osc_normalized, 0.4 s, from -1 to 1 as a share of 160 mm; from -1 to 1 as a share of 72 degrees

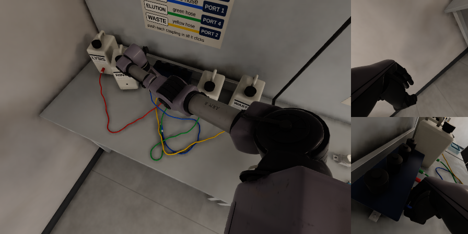R 536 -552 913, 28 -17 -95, -96 3 -29, 8, tips 12 35 124, 21 58 125, 5 59 126, -12 43 55, -28 40 51. L 480 373 1050, 4 26 -97, -100 -3 -5, 23, tips 15 -28 124, 22 -66 125, 5 -66 125, -11 -40 67, -27 -38 59. Base. Head -66 62. Camera 186 -58 1621, 19 -43 -88, -91 -41 0

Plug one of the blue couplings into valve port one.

[0.001, 0.048, -0.007, 0.000, 0.000, 0.000, 1.00, 0.000, 0.000, 0.000, 0.000, 0.000, 0.000, 0.000, 0.000, 0.000, 0.000, 0.000, 0.000, 0.000, 0.000, 0.000, 0.000, 0.000, 0.000, 0.000, 0.000, 0.000, 0.52, 0.000, 0.000, 0.000, 0.000, 0.000, 0.000, 0.000, 0.000, 0.000, 0.000, 0.000, 0.000, 0.000, 0.000, 0.000, 0.000, -0.002, 0.000, 0.000, 0.000]
